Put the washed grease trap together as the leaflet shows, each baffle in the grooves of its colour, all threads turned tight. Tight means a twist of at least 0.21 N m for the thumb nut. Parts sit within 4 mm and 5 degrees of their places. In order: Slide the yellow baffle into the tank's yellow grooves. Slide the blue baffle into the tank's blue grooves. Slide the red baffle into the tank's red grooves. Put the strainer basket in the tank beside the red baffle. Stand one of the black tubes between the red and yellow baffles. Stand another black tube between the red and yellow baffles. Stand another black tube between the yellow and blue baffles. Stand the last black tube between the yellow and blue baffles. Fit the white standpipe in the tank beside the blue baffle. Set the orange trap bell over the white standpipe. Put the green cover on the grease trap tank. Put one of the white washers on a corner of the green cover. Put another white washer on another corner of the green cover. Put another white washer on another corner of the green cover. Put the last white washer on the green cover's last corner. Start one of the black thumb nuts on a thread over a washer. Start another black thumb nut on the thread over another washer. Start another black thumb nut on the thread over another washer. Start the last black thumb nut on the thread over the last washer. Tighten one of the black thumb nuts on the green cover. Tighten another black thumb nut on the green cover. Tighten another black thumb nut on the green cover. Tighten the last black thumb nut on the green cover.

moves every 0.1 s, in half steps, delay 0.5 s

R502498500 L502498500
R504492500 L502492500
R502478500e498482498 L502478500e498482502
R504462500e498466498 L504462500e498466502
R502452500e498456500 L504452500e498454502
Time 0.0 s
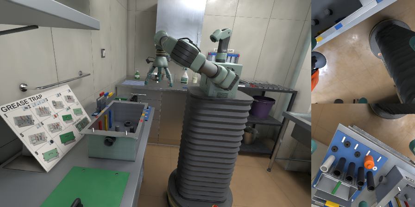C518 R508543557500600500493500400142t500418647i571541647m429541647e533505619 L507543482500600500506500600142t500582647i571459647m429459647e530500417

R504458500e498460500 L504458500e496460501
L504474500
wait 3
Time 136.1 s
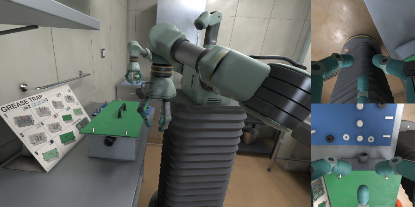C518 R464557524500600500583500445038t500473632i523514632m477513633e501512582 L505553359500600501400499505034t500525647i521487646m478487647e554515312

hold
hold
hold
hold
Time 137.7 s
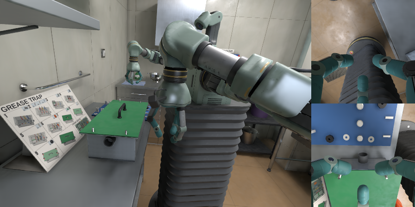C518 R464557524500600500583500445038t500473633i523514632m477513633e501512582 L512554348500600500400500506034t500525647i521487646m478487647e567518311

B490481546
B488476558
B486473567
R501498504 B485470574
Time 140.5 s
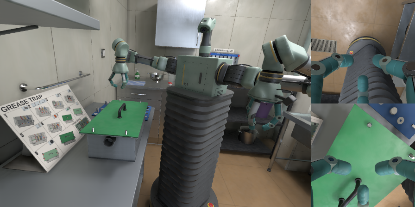C518 R449557488500600500600500503038t500473633i523514632m477513633e446512557 L590554372500600500415500447034t500525647i521487646m478487647e656518373

R457542585500490500500
R447550606500484500500
R441554620500480500500
R440554626500476500500
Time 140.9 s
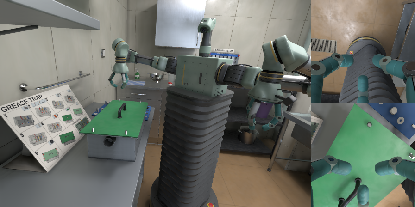C518 R449557488500600500600500503038t500473632i523514632m477513633e446512557 L590554372500600500415500447034t500525647i521487646m478487647e656518373

R442554630500474500500
R444552630500472500500
R443550632500472502500
R443548632500470502500
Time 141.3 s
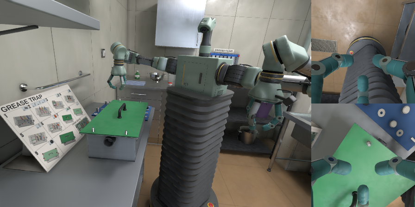C518 R444563499500600500600500508038t500473632i523514632m477513633e450515568 L590554372500600500415500447034t500525647i521487646m478487647e656518373

R441548634500470502500
R441548634502468500500
R441548634502468500500
R439546632502468500500
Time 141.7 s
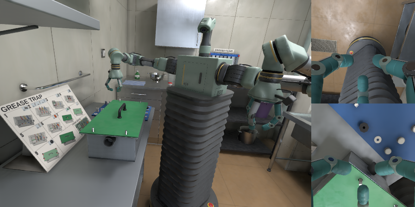C518 R434571518500600500598500521038t500473633i523514632m477513633e458520583 L590554372500600500415500447034t500525647i521487646m478487647e656518373

R440546630500468502500
R440548630500470502500
R440552630500472502500
R440558626502474502500
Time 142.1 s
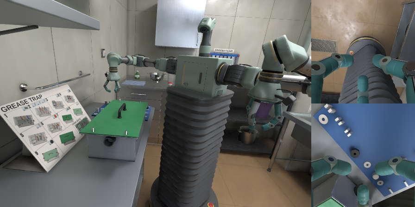C518 R425579538500600499593500536038t500473632i523514632m477513633e467523594 L590554372500600500415500447034t500525647i521487646m478487647e656518373

R441566622502476502500
R446576610502478502500
R452586599500482502500
R462596580500486502500
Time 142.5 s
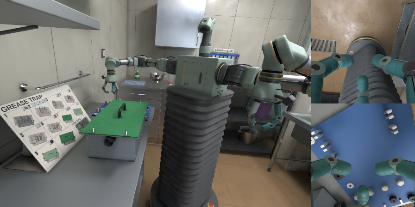C518 R416586557500600500586500551038t500473632i523514632m477513633e473524599 L589554372500600500415500447034t500525647i521487646m478487647e656518373

R472598561
R483586540
R491568523
R497542512
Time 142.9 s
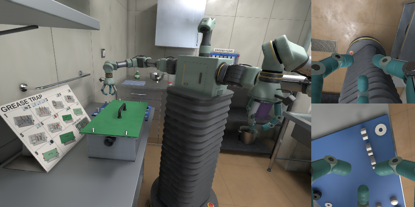C518 R407597576500600500579500561038t500473632i523514632m477513633e472524598 L590554372500600500415500447034t500525647i521487646m478487647e656518373

hold
hold
R502500500
hold
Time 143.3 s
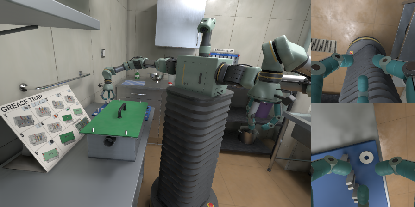C518 R402611587500600499575500566038t500473632i523514632m477513633e467526593 L589554372500600500415500447034t500525647i521487646m478487647e656518373

R502498500
hold
R504506500
R504512499502500500500
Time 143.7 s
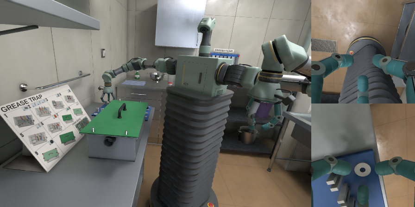C518 R401617588500600500575500566038t500473632i523514632m477513633e465528591 L589554372500600500415500447034t500525647i521487646m478487647e656518373

R504516499
R502514498
hold
hold
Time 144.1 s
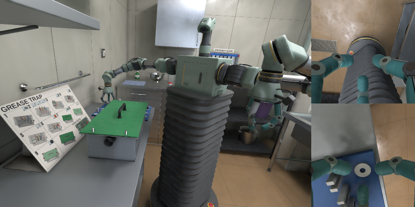C518 R401617588500600500575500566038t500473632i523514632m477513633e465528591 L589554372500600500415500447034t500525647i521487646m478487647e656518373

hold
hold
R502500500t500505500i496497500m504498500
R502502500
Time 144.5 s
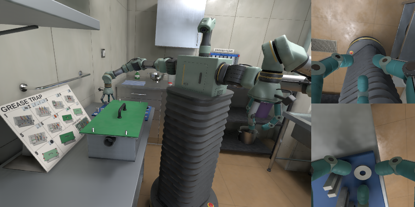C518 R401620588500600501575500566038t500473632i523514632m477513633e464529590 L589554372500600500415500447034t500525647i521487646m478487647e656518373

Rm504498500
Rt500503500i496498500m504498500
Ri496498501m503498501
Rt500502501m503498501
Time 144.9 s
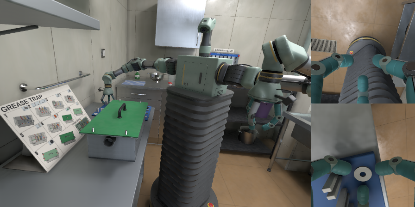C518 R401620588500600501575500566038t500473632i523514632m477513632e464529590 L590554372500600500415500447034t500525647i521487646m478487647e656518373

Rt500503501i496498501m503498501
Rt500504500i496498500m504498500
Rt500504500i496498500m504498500
Rt500500499i498499499m502499499
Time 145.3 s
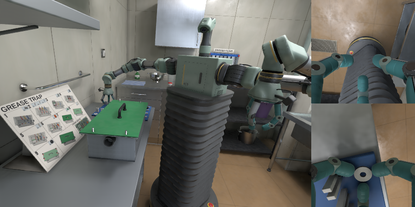C518 R401620588500600501575500566028t500478632i519511632m481511632e464529590 L590554372500600500415500447034t500525647i521487646m478487647e656518373

R502498500t500502498i496497497m504497497
R502492500
R502484500
R502478500
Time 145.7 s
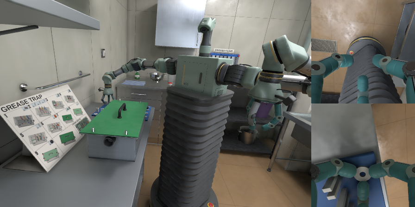C518 R401620588500600501575500566020t500481633i515509633m485509633e464529590 L590554372500600500415500447034t500525647i521487646m478487647e656518373

R502480500
hold
hold
hold
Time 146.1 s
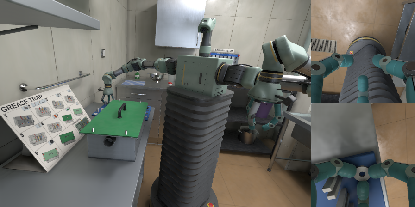C518 R401620588500600501575500566020t500481632i515509632m485509632e464529590 L590554372500600500415500447034t500525647i521487646m478487647e656518373

hold
hold
hold
R502496500
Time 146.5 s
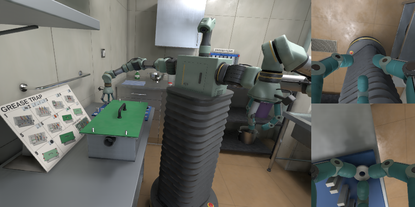C518 R401618588500600501575500566020t500481632i515508632m485508632e465528591 L589554372500600500415500447034t500525647i521487646m478487647e656518373

hold
hold
R502480500
R502462498
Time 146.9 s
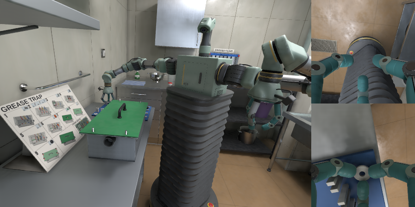C518 R401618588500600501575500566020t500481632i515508632m485508632e465528591 L589554372500600500415500447034t500525647i521487646m478487647e656518373

R509442489
R518428472
R533416448
R546408423
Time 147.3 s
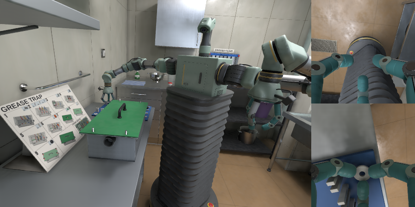C518 R401617588500600501575500566020t500481632i515508632m485508632e465528591 L589554372500600500415500447034t500525647i521487646m478487647e656518373

R556408402
R564410389
R569420382
R574428378
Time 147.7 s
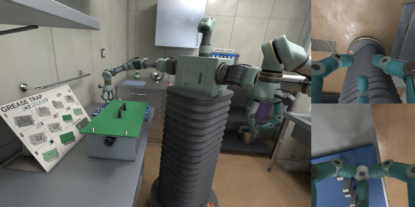C518 R401611587500600500575500566020t500481632i515508632m485508632e467526594 L589554372500600500415500447034t500525647i521487646m478487647e656518373

R576440374
R578448371
R577456368
R577460366
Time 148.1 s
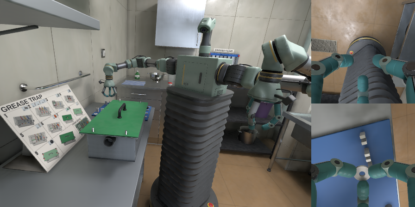C518 R409598573499600501575500566020t500481632i515508632m485508632e472524599 L590554372500600500415500447034t500525647i521487646m478487647e656518373

R575460366t500503498i497496498m503498499
R573458364
R569456363
R567454365e432494417 Le498500502
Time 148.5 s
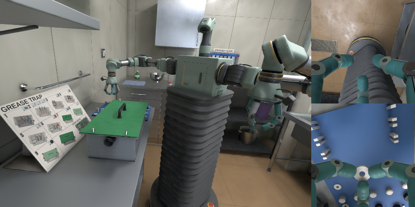C518 R419588554499600501575500566020t500481632i515508632m485508632e473523599 L589554372500600500415500447034t500525647i521487646m478487647e656518373

R565454369e431488407
R562456377
R553464398
R542474423
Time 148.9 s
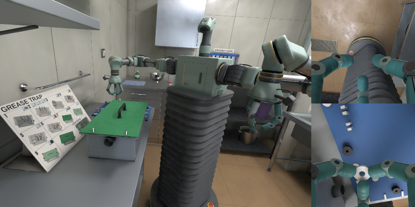C518 R430582533499600501575500566019t500480632i515508632m485508632e467523593 L590554372500600500415500447034t500525647i521487646m478487647e656518373

R526484455
hold
hold
hold
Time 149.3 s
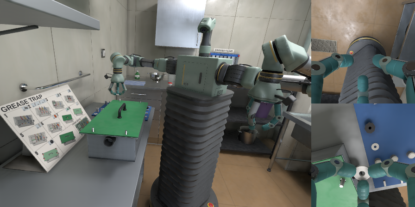C518 R440576513499600501575500566019t500480632i515508633m486508632e456522581 L589554372500600500415500447034t500525647i521487646m478487647e656518373

R502498500
hold
Rt500504498m502497498
R502504502500498498500
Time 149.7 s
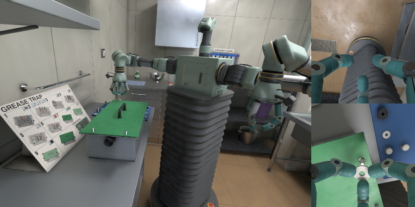C518 R444573503499600501575500566019t500480632i515508633m486508632e451521572 L590554372500600500415500447034t500525647i521487646m478487647e656518373

R504512502
R504526502
R504536502500500498500
R502542502t500502498i497498497m501500499
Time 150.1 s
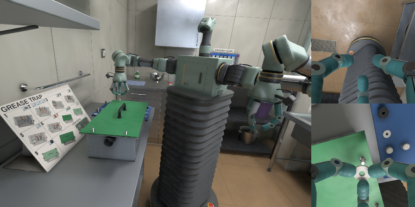C518 R445573503500600500575500566019t500480632i515508633m486508632e451521572 L590554372500600500415500447034t500525647i521487646m478487647e656518373

R502542502
R502538502t500502499
R502532502i498499498
hold
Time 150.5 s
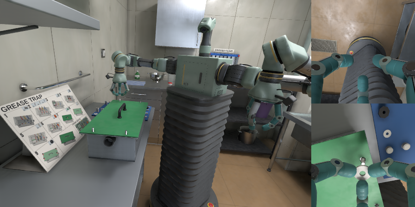C518 R445574503501600501574499567019t500481632i515507633m485507632e451522572 L590554372500600500415500447034t500525647i521487646m478487647e656518373

Ri497499499m502499499
hold
hold
hold
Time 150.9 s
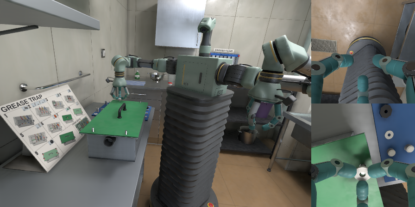C518 R445581503501600501575499567020t500481632i515507632m484508632e451524572 L590554372500600500415500447034t500525647i521487646m478487647e656518373

Rt500501499i499500499m501499499
R502494500t500500499i500500499m501500500
R502482500t500498500i501501500m499501500
R502466502t500497500i503502500m497502500
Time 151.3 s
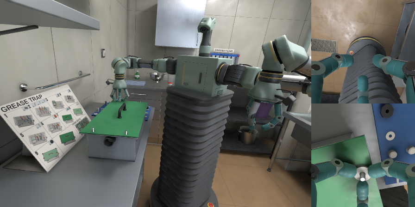C518 R445584503501600501575498567020t500481632i515507632m484508632e451525572 L590554372500600500415500447034t500525647i521487646m478487647e656518373

R496458503500498500500t500495500i505503500m494503500
R489456509500496500500t500494500i507505500m493504500
R472464517500494500500t500495501i506504501
R453472524500490500500m497503500
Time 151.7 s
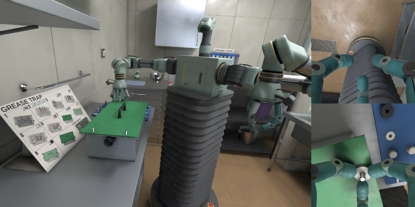C518 R445584503501600501575498567020t500481632i515507632m484508632e451525572 L590554372500600500415500447034t500525647i521487646m478487647e656518373

R427490535500484500500
R404508543500476500500
R389528549498470502500i500501500
R381544550498464502500
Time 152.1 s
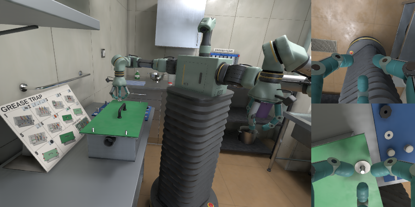C518 R444579503501600501574498567030t500476632i520510632m480511632e451523572 L590554372500600500415500447034t500525647i521487646m478487647e656518373

R381560550498460502500
R385572548500458502500
R392582545500458504500
R400592542500460504500
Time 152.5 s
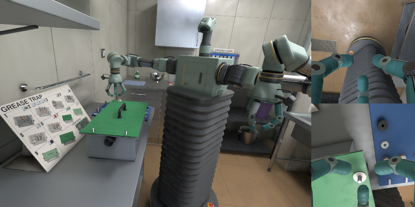C518 R435576507502600501569498572038t500473633i523513633m477513632e453522574 L590554372500600500415500447034t500525647i521487646m478487647e656518373

R409600539500466504500
R419606536500470502500
R434610530500480502500
R448606526500488502500
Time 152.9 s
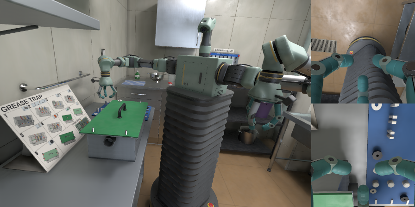C518 R417584514502600500554499584038t500473633i523514633m477514632e453524575 L590554372500600500415500447034t500525647i521487646m478487647e656518373

R468590518500494502500
R482570512
R493542507
hold
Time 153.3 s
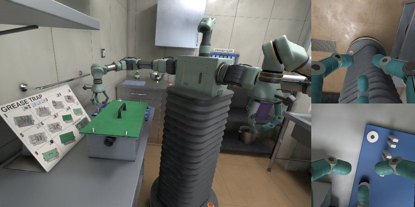C518 R402599520501600500537500593038t500473633i523514633m477514632e450528570 L590554372500600500415500447034t500525647i521487646m478487647e656518373

R500506502
hold
hold
hold
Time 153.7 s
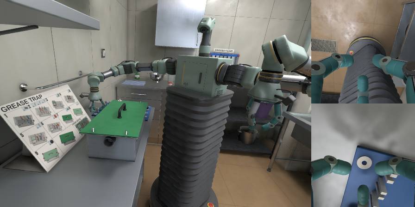C518 R395614524501600500531500595038t500473633i523514633m477514632e449535565 L589554372500600500415500447034t500525647i521487646m478487647e656518373

R502504500500500502500
R502512500e499500494
R502516500500502502500
R502514500
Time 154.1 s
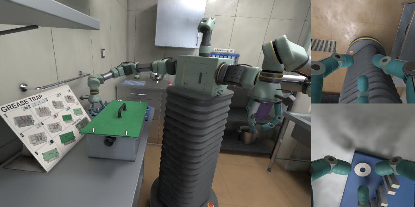C518 R395617524500600500531500595038t500473633i523514633m477514632e449536564 L590554372500600500415500447034t500525647i521487646m478487647e656518373

hold
hold
hold
hold
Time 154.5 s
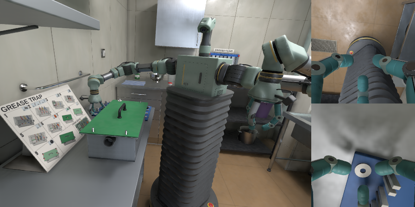C518 R395618524500600500531500595038t500473633i523514633m477514632e449536564 L590554372500600500415500447034t500525647i521487646m478487647e656518373

hold
R502500500t500505500i497498500m503498500
Ri496498500m504498500
Rt500500499i496498500m504498500
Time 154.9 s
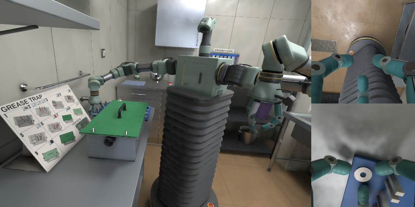C518 R395620524499600500532500595038t500473633i523514632m477514632e448537563 L590554372500600500415500447034t500525647i521487646m478487647e656518373

Rt500499499i496498500m504498500
Ri496498500m504498500
Ri496498501m503498501
Ri496498501m503498501
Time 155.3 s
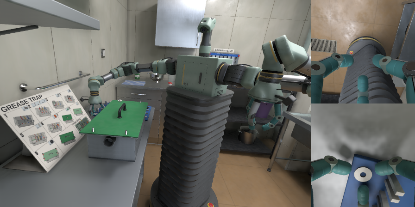C518 R395620524499600500532500595037t500474633i523513632m477513632e448537563 L590554372500600500415500447034t500525647i521487646m478487647e656518373

Ri496498501m503498501
R502500500i496497500m504498500
Rt500503499i499499499m501499499
R502496500t500505498i497498497m503498497
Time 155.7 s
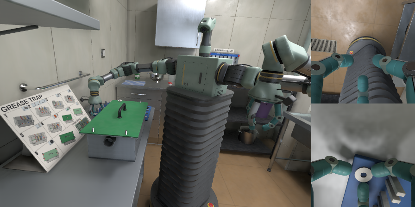C518 R395620524499600500532500595029t500474632i518511632m482511632e448537563 L590554372500600500415500447034t500525647i521487646m478487647e656518373

R502490500
R502482502t500506498i497498498m503498498
R501472504t500505499i498499500m502499500
R502460500i498498499
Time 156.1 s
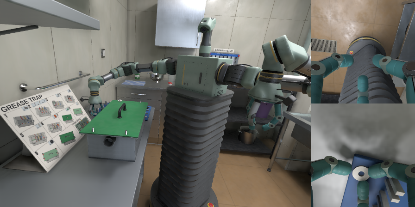C518 R395620524499600500532500595023t500474633i513508633m486508633e448537563 L590554372500600500415500447034t500525647i521487646m478487647e656518373

R504446497m503498499
R508430485
R516418468
R527408441
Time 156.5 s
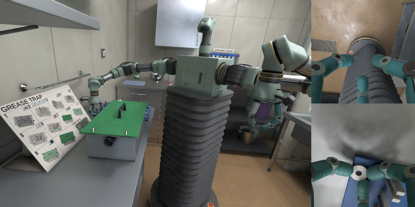C518 R395620524499600500532500595019t500476632i512507631m487507631e448536563 L589554372500600500415500447034t500525647i521487646m478487647e656518373

R538402418i497497498m503498498
R547404399
R552408390
R557416384
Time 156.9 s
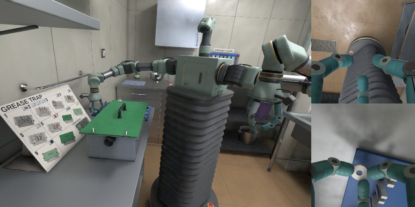C518 R395613523499600500532500595019t500477633i512508632m488508632e449533565 L590554372500600500415500447034t500525647i521487646m478487647e656518373

R561422381
R566428377
R570434376
R572438376
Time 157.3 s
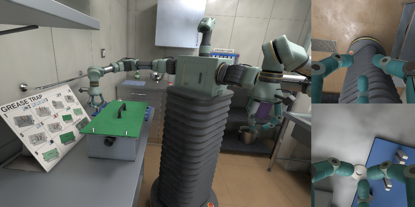C518 R400599513499600500532500595018t500477633i512508632m488508632e448528564 L590554372500600500415500447034t500525647i521487646m478487647e656518373

R574444374
R576448374
R576452374
R578454375500502500500
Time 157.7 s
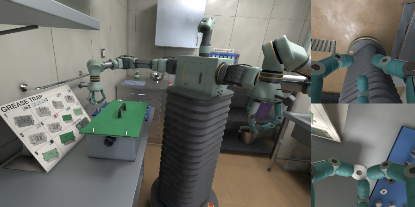C518 R408587494499600500532500595018t500477633i512508632m488508632e445524555 L590554372500600500415500447034t500525647i521487646m478487647e656518373

R580458375
R582462373
R584466375
R586468374
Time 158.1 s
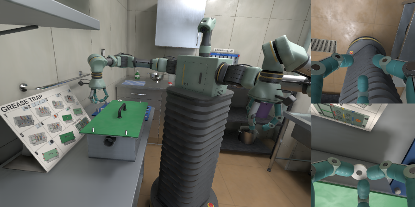C518 R418579475499600500532500595018t500477633i512508632m488508632e442520542 L590554372500600500415500447034t500525647i521487646m478487647e656518373

R588472376
R590480376
R594488379
R595498381m504499497
